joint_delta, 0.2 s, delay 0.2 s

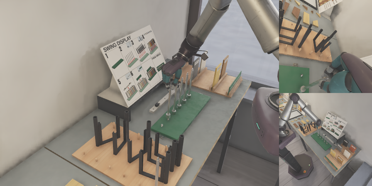R joints 28 45 -22 101 70 60 -136, 456 -223 187, 3 3 -100, 76 65 4, 0, tips 15 37 124, 16 57 125, 7 45 63, -10 43 56, -22 42 51. Torso joints 830. Base. Camera 393 773 773, 17 -83 -53, -98 -21 1

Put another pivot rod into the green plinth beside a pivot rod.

R501503501498501499500500t501514495i502487495m500500500r500499500l500500500 B500500500
